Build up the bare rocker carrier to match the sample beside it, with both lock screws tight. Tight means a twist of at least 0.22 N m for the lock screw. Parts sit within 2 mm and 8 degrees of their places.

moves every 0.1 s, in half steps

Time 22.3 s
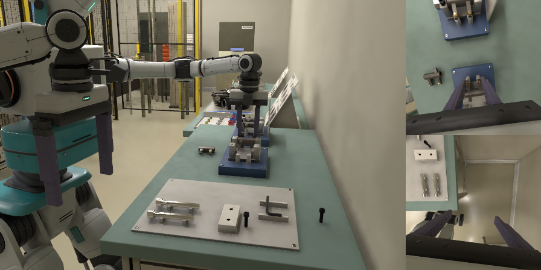C516 R445563395500600500464500407128e376516375 L539588549500600499598500479045e481531596

hold
L498500499
hold
hold
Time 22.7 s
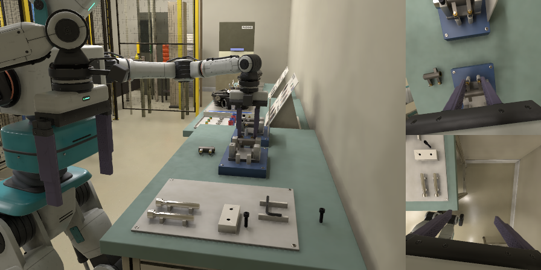C516 R445563395500600500464500407128e376516375 L539588549500600499598500479045e481531596

L500500500499500502512
hold
hold
hold
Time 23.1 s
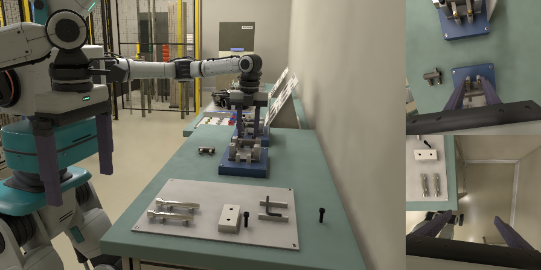C516 R445563395500600500464500407128e376516375 L539588549499600499598501479054e481531596

hold
hold
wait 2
L501480503
L501458503
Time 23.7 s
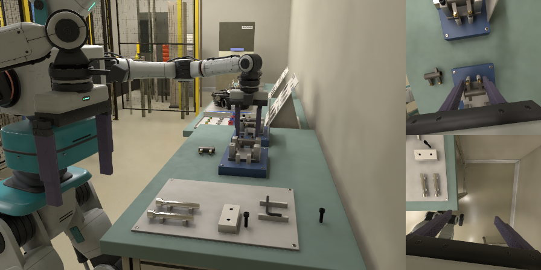C516 R445563395500600500464500407128e376516375 L539587549499600499598501479057e481531596

L497448501
L492450503
L475456506503500499500e493480514
L452466508505498498500e486482529
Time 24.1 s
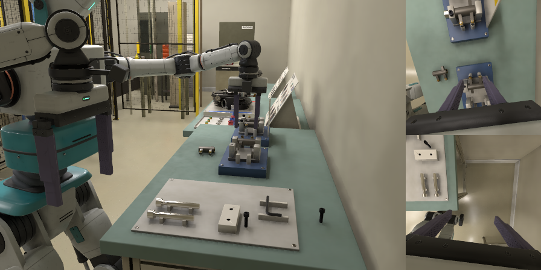C516 R445563395500600500464500407128e376515375 L537576550500600500598500479057e481527597

L421484511507498499500
L399504511509496500503
L392528512510496498500
L396548512509496500500
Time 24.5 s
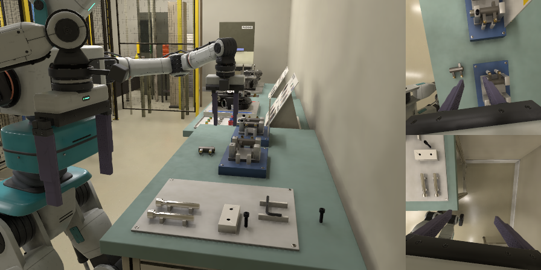C516 R445563395500600500464500407128e376516375 L517576552503600506598499482057e474527608

L415566510506496501500
L438576508505498503500
L464570505
L483552503
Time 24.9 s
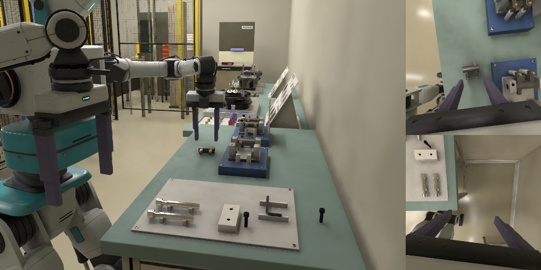C516 R445563395500600500464500407128e376516375 L503589554503599511599499483060e469532614

L495528502500500500500
hold
hold
L500500500
L500502500
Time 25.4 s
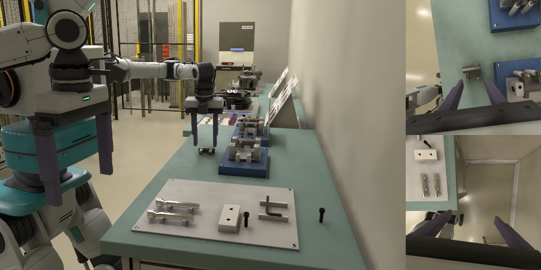C516 R445563395500600500464500407128e376516375 L502595554503599511599499483060e469533615

L499516502e500494500
L499528502499500502500e500498500
L501530503e497510501
L501528503e497508501
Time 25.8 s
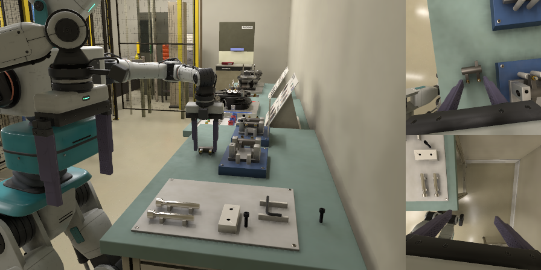C516 R445563395500600500464500407128e376516375 L502600554501599510599500483060e468534615

L499526502500500500500e496508503
L501520503e497510501
L500512500e500502500
L500504500
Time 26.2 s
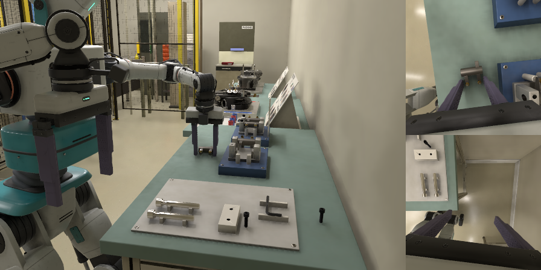C516 R445563395500600500464500407128e376516375 L502604555502599510599500483060e468535615

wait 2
L500500500500500500460
L500500500500500500460
L500500500500500500460
hold
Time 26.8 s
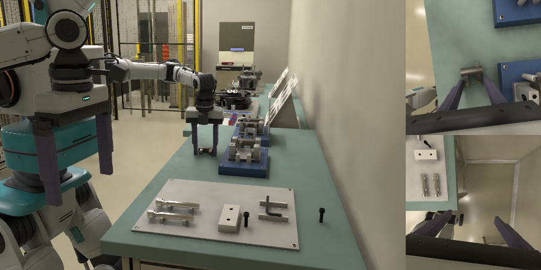C516 R445563395500600500464500407128e376516375 L502604555502599510599500483057e468535615

L500500500500500500460
L500500500500500500490
L500500500500500500490
L500500500500500500490
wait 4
L500478500
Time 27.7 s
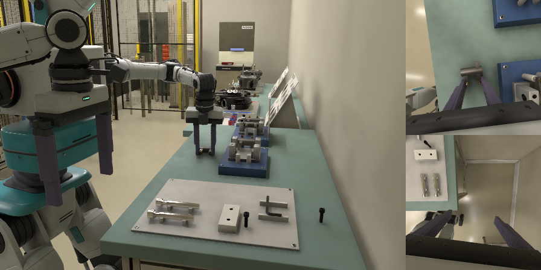C516 R445563395500600500464500407128e376516375 L502604555502599510599500483045e468535615

L501454498
L507434490
L518422477499500502500
L535418455497502501500
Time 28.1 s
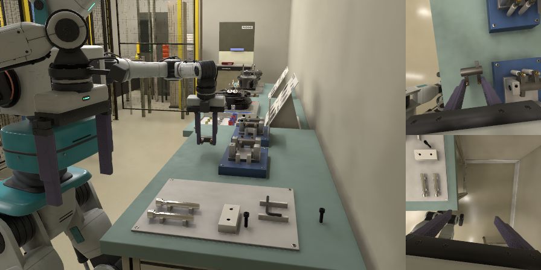C516 R445563395500600500464500407128e376516375 L504591552501600510599500484045e470532613

L551420431496502500500
Re500500500 L563430415496502500500e555466413
L569446407496504500500e550458404
Re500500500 L573464404494504499500e541466400
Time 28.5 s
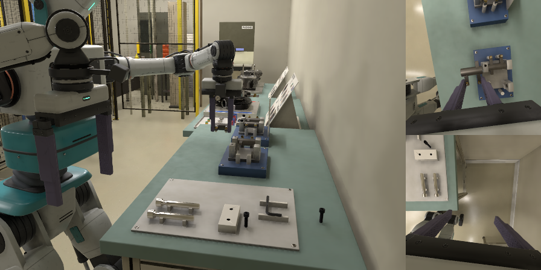C516 R445563395500600500464500407128e376515375 L515577538500600507598501482045e482525595

L572482406494502499500e533480398
L561502420494502499500e521492415
L546518438e512502437
Re500496500 L529534463497500496500
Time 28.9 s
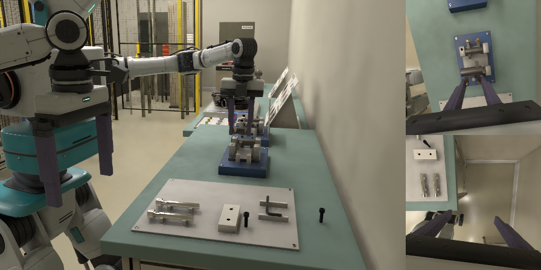C516 R445563395500600500464500407128e376516375 L530575517498600502598502480045e487523575

L516538481
L507530495
hold
hold
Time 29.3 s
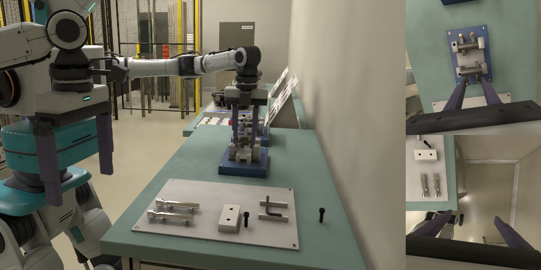C516 R445563395500600500464500407128e376516375 L532580515500600502598501480045e488526573

hold
hold
L500502500
L499506502503502499500
L499508502
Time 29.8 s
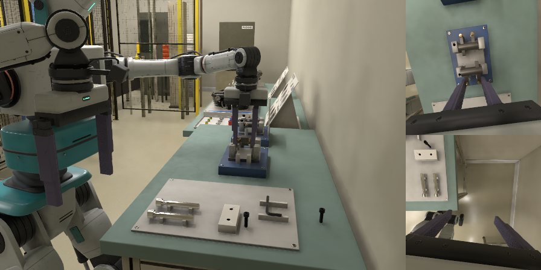C516 R445563395500600500464500407128e376516375 L532581515500600502598500479045e488526573

L500510500
L500510500
L500510500
L500508500
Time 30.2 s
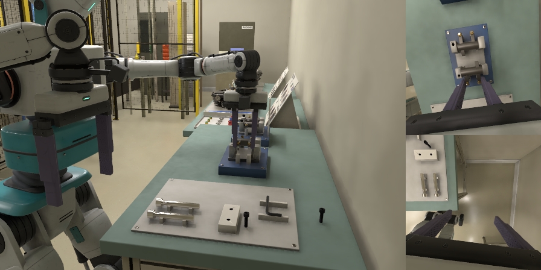C516 R445563395500600500464500407128e376516375 L532584515500600503598500479045e488527573

L500508500e500500504
L500510500e500500504
L500510500e499502502
L500510500e499502502
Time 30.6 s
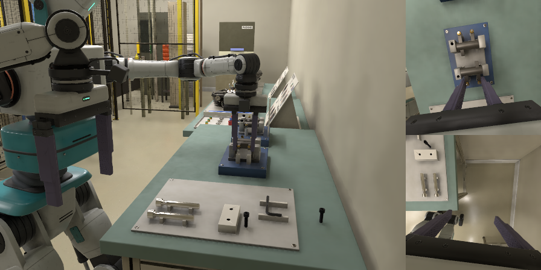C516 R445563395500600500464500407128e376516375 L532586515500600503598500479045e488528573

L500510500
L499510502
L500508500
L500504500
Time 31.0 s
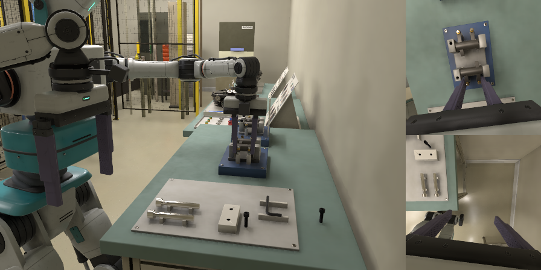C516 R445563395500600500464500407128e376516375 L532588515500600503598500479045e488528573

hold
hold
L500500500500500500512
hold
hold
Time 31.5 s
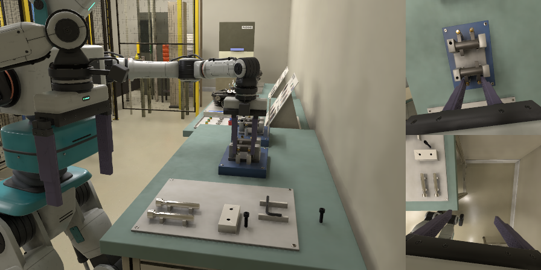C516 R445563395500600500464500407128e376516375 L532589515500600503598500479056e488529573

hold
hold
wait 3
L499480497
L499458497
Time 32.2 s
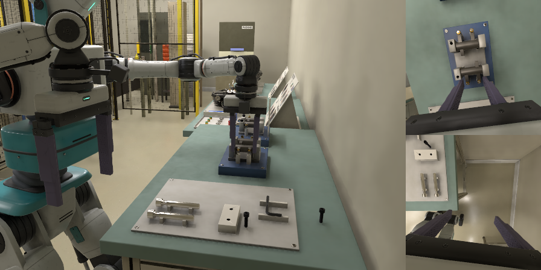C516 R445563395500600500464500407128e376516375 L532587515500600503598500479057e488528573

L497448496500502500500
L493448492500504500497
L476452475500516500500
L459458456500530500500
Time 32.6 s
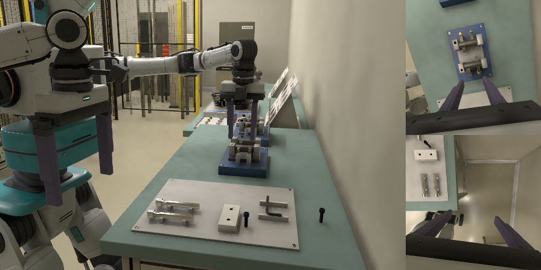C516 R445563395500600500464500407128e376516375 L530576512501600502596500473057e488523571

L438472435499546502500
L421484420499556502496e501488461
L414496412499562502500e500492453
L412504411499564502500e499500446
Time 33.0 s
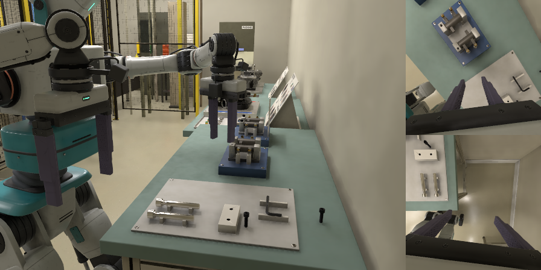C516 R445563395500600500464500407128e376516375 L514571495501600502578500437050e488521563

L412512411499564502500e496506438
L411520413499564502495e494508435
L414524412499562502500
L415528413499562502500
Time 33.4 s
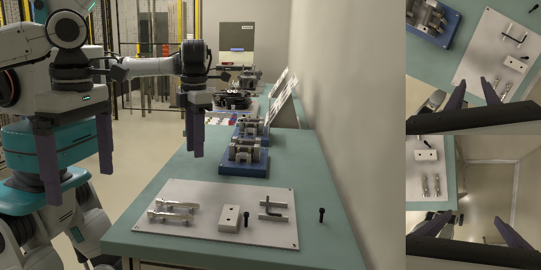C516 R445563395500600500464500407128e376516375 L492576473501600501533501406045e487522548

L416536415499562502500
L417540418497560501496
L425546426497554501500
L437550437497546501500
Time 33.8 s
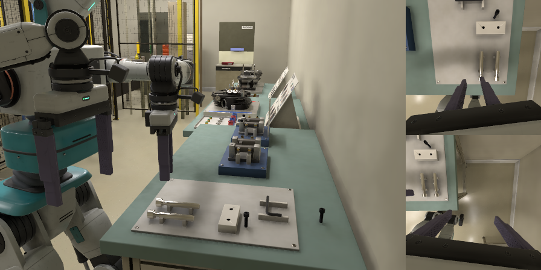C516 R445563395500600500464500407128e376516375 L476584458500600501493501400041e481527531

L458548458497530501500e482516463
L477538478498516499500
L493520492
L499506497
